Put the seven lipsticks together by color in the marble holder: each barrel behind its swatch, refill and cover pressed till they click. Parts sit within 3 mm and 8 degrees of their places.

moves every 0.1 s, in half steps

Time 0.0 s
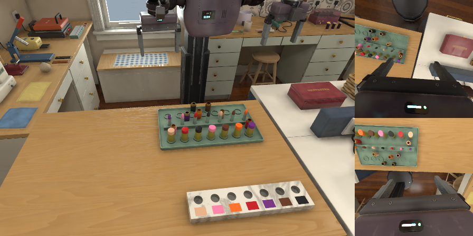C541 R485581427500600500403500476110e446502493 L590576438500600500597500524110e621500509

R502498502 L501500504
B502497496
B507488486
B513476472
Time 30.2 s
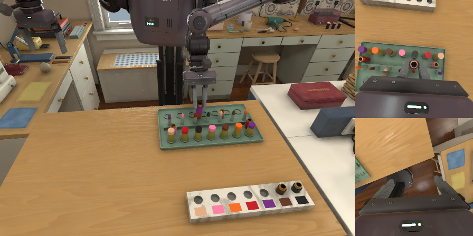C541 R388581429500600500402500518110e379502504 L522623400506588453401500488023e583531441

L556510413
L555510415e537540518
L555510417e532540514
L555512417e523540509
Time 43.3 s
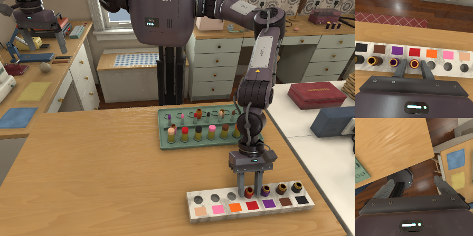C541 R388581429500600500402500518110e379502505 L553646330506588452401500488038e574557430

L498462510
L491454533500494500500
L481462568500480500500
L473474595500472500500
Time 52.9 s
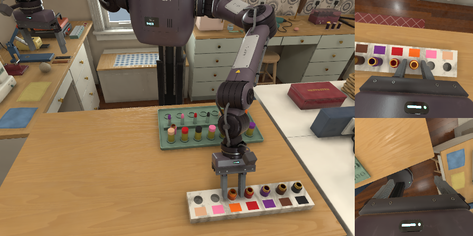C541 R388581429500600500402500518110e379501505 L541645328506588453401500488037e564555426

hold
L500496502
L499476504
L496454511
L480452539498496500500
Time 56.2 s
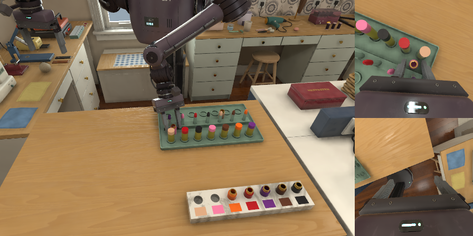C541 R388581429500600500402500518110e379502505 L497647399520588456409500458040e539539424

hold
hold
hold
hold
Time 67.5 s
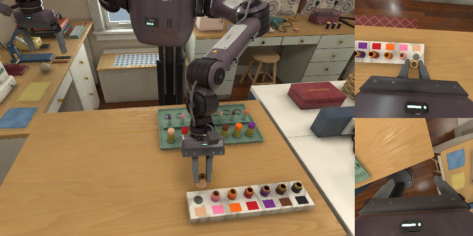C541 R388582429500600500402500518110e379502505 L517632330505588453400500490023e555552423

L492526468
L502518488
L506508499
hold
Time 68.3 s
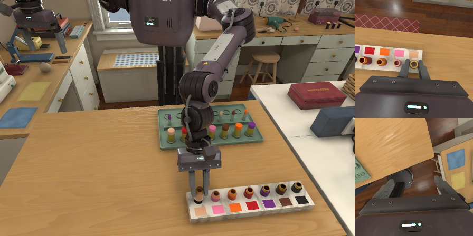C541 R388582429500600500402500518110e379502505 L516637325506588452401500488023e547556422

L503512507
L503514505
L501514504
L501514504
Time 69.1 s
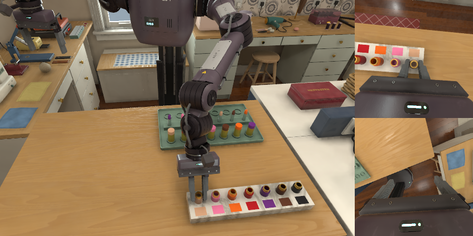C541 R388581429500600500402500518110e379502505 L516644326506588452401500488023e546560422

L503506505
hold
hold
L502500502
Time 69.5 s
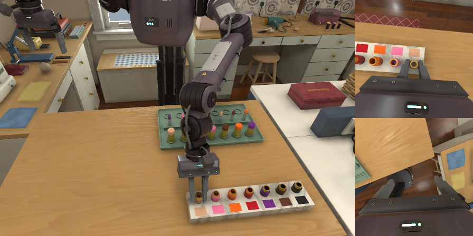C541 R388581429500600500402500518110e379502505 L516645326506588452401500488023e546560422

L502500502500500500515
hold
hold
hold
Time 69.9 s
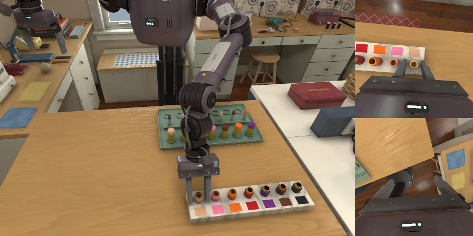C541 R388582429500600500402500518110e379502505 L516645325506588452401500488038e546561422

L501494504
L503472507e496482497
L504450511
L510446541500498500500
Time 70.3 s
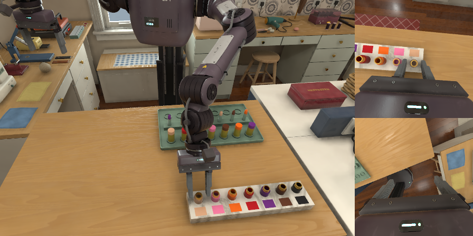C541 R388582429500600500402500518110e379502505 L516638327506588452401500488038e548556422

L514456574500496500500
L520472596500494502500
L524488607500494502500
L523496611502494500500
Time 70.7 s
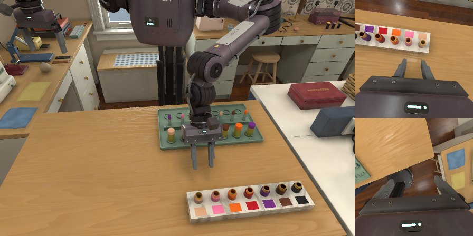C541 R388581429500600500402500518110e379502505 L520633348507587452401500484038e567550427

L521498612502494498492e556488527
L521496610500494498500
L521496610500494500500
L521496612502494500500
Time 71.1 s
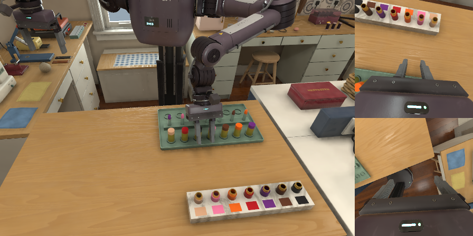C541 R388581429500600500402500518110e379502505 L524632372509587452402500480030e580548434

L523498612502492500500
L521498610502492500500e530494524
L520496608502494500500e519478520
L520496606500494498500e513468517
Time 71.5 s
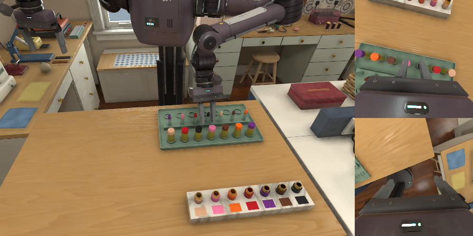C541 R388581429500600500402500518110e379502505 L529632396511588453403499475030e588546440

L521496602500494498500e506472511
L516498583e506480509
L511498557e499486504
L508500530e500490502
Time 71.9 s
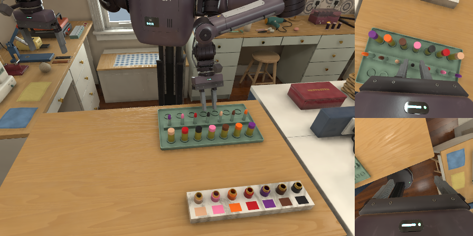C541 R388581429500600500402500518110e379502504 L532631411513587453404500473030e590541443

L502500511e500494500
hold
hold
hold
hold
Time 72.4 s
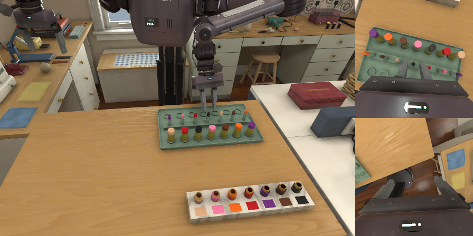C541 R388581429500600500402500518110e379502504 L532631411513588454404500473030e590541443

L502524502
L502550500
L502554500
L502544502
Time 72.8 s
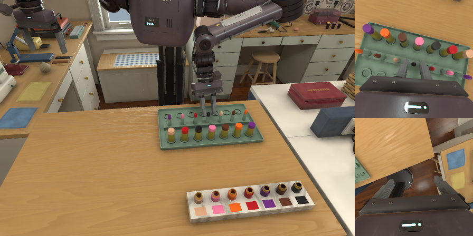C541 R388581429500600500402500518110e379502504 L532639411513588454404500473030e588545441

L501526504
hold
hold
L500498502500500500470
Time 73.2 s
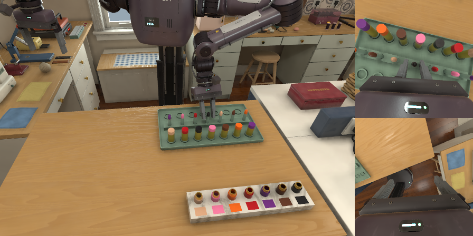C541 R388581429500600500402500518110e379502505 L532643412513588454404500473030e588546440

hold
hold
hold
hold
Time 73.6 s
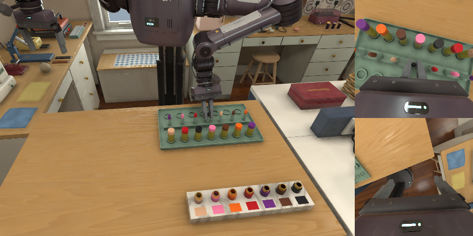C541 R388581429500600500402500518110e379502504 L532643411513588454404500473013e588546440

hold
L502494502
L502476502
L502456498
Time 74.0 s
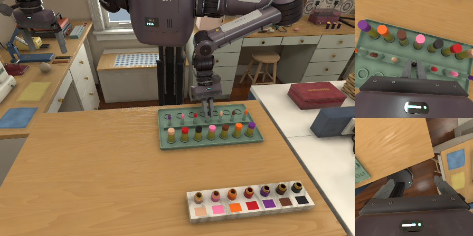C541 R388581429500600500402500518110e379502505 L532641411513588454404500473012e588546441

L511436486
L524428470500504500500e542478547
L541440449e552494557
L554460433500504500500e546510554
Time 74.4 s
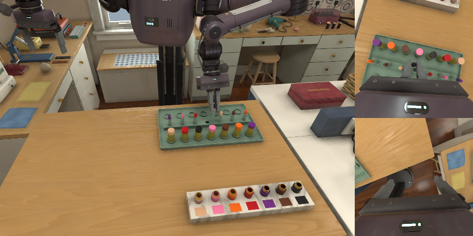C541 R388581429500600500402500518110e379502504 L537627404512588454403500475012e597542450

L560478424500504500500e538516546
L562488421500504500500e528516536
L560494420498506500500e518516524
L560494422498506500500e508506512
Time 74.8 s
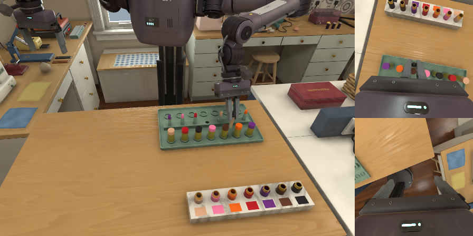C541 R388581429500600500402500518110e379502504 L550624387510588454402500478012e603546459

L562494422498504500500e502504502
L560494422498504500500e497500495
L560496422500506500500
L560494422
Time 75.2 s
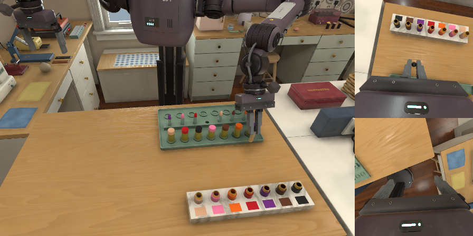C541 R388581429500600500402500518110e379502505 L564623369508588453402500482012e603546459

L560494422498504500500
L558492422498506500500e480506468
L558494422
L560498424498504500500
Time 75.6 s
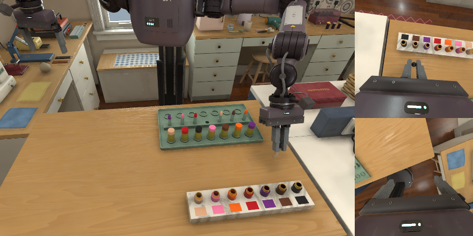C541 R388581429500600500402500518110e379502505 L578623351507588453401500485012e599546452

L557498426498504500500
L552502433500504500500
L538508450
L522514470498500498500
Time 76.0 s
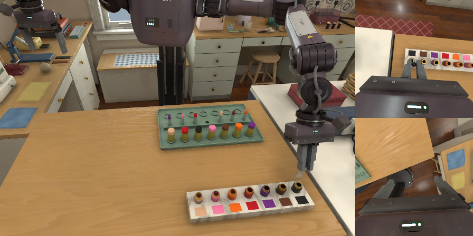C541 R388581428500600500402500518110e379502505 L589624336505588453401499488012e591547443

L511512488
L502506500
hold
hold
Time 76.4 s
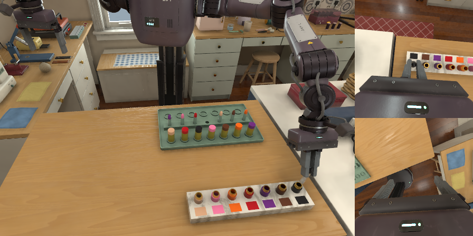C541 R388581429500600500402500518110e379502505 L591626334506588452401500488012e589548441

hold
hold
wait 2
L497496504
hold
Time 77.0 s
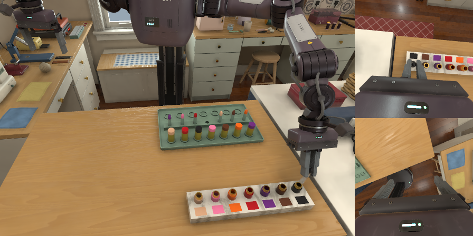C541 R388581429500600500402500518110e379502505 L590626334506588452401500488012e589548441

hold
hold
L500504502
L500510502
L499514504
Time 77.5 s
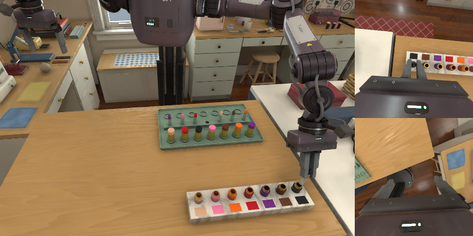C541 R388581429500600500402500518110e379502505 L590628334506588452401500488012e589549441

L499514504
L499516504
L497514504
L497508504
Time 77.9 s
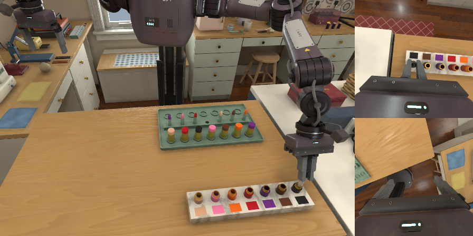C541 R388581429500600500402500518110e379502505 L590632334506588453401500488012e589550440

hold
hold
hold
L499510504
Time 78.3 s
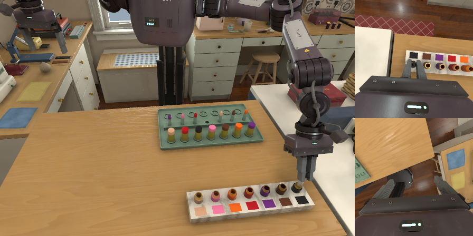C541 R388581429500600500402500518110e379502505 L590632334506588452401500488012e589551440

L499520504
L500522502
L500518502
L499520504
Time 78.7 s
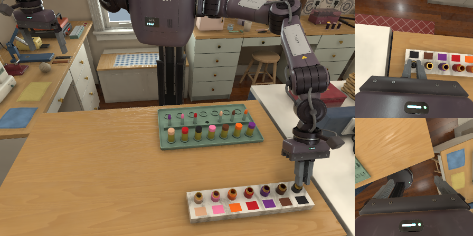C541 R388581429500600500402500518110e379502505 L590637334506588453401500488012e588553440

L499520504
L499522504
L499528504
hold
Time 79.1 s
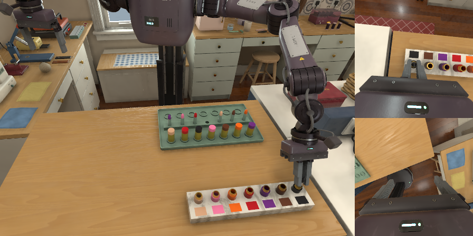C541 R387581430500600500402500518110e379502504 L590638334506587451401500488012e588554439

hold
hold
L501526504
L501524504
L501512504
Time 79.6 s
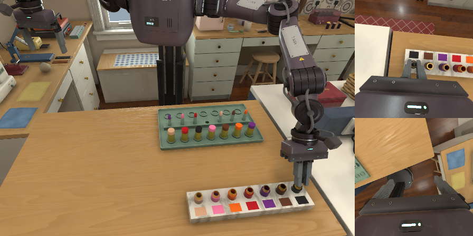C541 R388582429500600500402500518110e379502504 L590638334506587451401500488012e587554439

L501500504504502501516
L501498504
hold
hold
